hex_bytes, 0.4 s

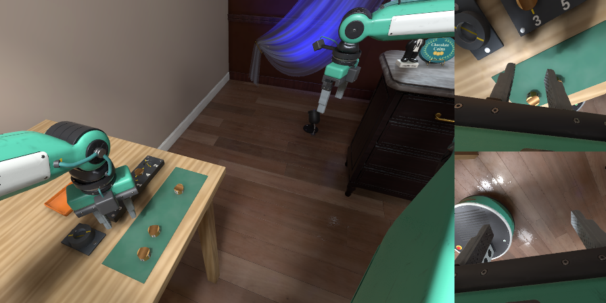R 315 356 626, 0 100 0, 70 0 71, 110. L -246 442 279, -1 100 0, 86 1 51, 42. Camera 502, -1 67 75, 100 1 0

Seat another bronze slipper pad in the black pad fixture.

8018008008008008000004E18CE8467F47FFDA49ED
